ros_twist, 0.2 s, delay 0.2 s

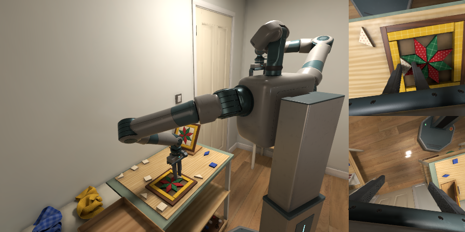R 489 -409 532, 0 0 -100, 0 100 0, 128. L 378 349 43, 0 0 -100, -42 91 0, 29. Base. Camera -470 687 763, 88 -36 -32, -39 -92 -6

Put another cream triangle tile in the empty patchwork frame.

right_twist: {linear: {x: 0.000, y: 0.000, z: 0.000}, angular: {x: 0.00, y: 0.00, z: 0.00}}
right_gripper: {position: 0.128}
left_twist: {linear: {x: 0.002, y: 0.000, z: 0.003}, angular: {x: 0.00, y: 0.00, z: 0.00}}
left_gripper: {position: 0.044}
cmd_vel: {linear: {x: 0.000, y: 0.000}, angular: {z: 0.00}}
